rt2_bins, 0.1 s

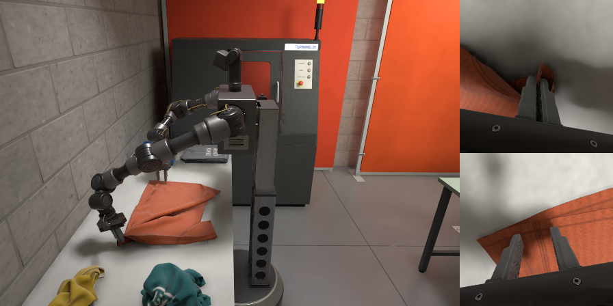R 493 -201 30, 0 0 -100, -97 23 0, 38. L 564 387 30, -29 0 -96, 96 0 -29, 4. Base. Camera 89 1522 934, -1 -92 -39, -100 1 1

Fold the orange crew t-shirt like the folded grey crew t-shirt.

0 128 128 125 128 128 128 167 128 128 128 128 128 128 255 128 128 128
